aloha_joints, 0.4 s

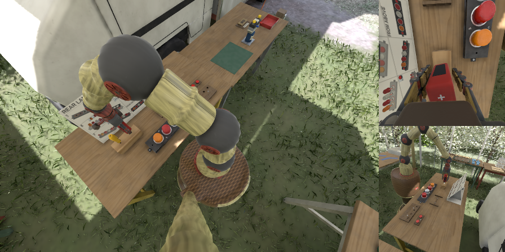R joints -31 13 31 95 0 42 108, 495 281 149, -1 0 -100, -98 -22 1, 58. Torso joints 270. Base. Camera 24 160 896, 31 -24 -92, -60 -80 1
[-0.544, 0.222, 0.544, 1.651, 0.000, 0.728, 1.892, 0.44, 0.270, 0.000, 0.000, 0.000]

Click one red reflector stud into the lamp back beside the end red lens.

[-0.544, 0.214, 0.539, 1.653, -0.001, 0.739, 1.892, 0.44, 0.270, 0.000, 0.000, 0.000]
